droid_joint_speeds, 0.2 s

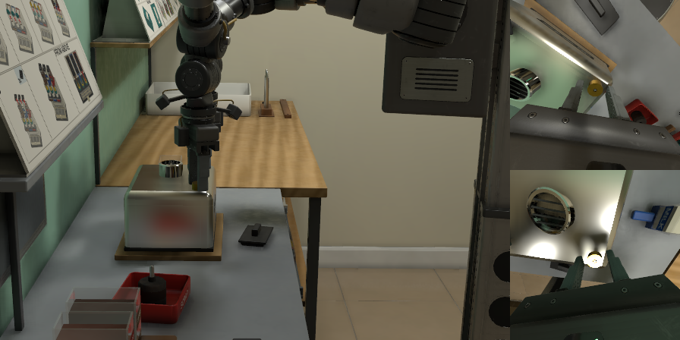R joints 92 10 -111 90 -70 2 135, 522 -92 908, 0 0 -100, 57 -82 0, 42. L joints 104 3 -129 101 -50 7 -140, 485 75 909, 0 0 -100, -57 82 0, 42. Torso joints 782. Base. Camera 101 1509 1333, 18 -95 -26, -98 -19 2

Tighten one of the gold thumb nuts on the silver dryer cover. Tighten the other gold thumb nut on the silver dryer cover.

[0.08, 0.02, 0.05, 0.06, -0.07, 0.06, 0.04, 0.62, 0.10, 0.02, 0.05, 0.08, -0.04, 0.05, 0.05, 0.62, 0.001, 0.000, 0.000, 0.00]
